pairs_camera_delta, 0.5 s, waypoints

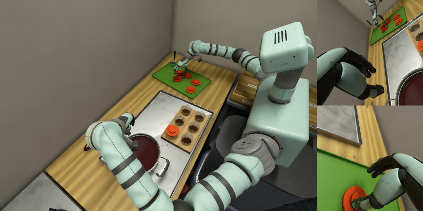R 161 -240 1100, 2 66 75, -95 23 -18, 56, tips 13 5 105, 18 74 105, 3 73 105. L -112 89 596, 1 51 86, -17 85 -50, 27, tips 12 -19 105, 17 -58 105, 4 -59 105. Base. Camera 772, -2 -65 -76

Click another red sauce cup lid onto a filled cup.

R: position x=+9 y=-62 z=+83 rotation rx=+0.5 ry=+3.3 rz=+3.5 grip=+1 thumb thumb_x=+0 thumb_y=+0 thumb_z=+0 index index_x=+0 index_y=+0 index_z=+0 middle middle_x=+0 middle_y=-1 middle_z=+0 | L: position x=+0 y=+0 z=+0 grip=-1 thumb thumb_x=+0 thumb_y=+0 thumb_z=+0 index index_x=-1 index_y=+0 index_z=+0 middle middle_x=+0 middle_y=+0 middle_z=+0 | base forward=+0 left=+0 turn_left=+0.0
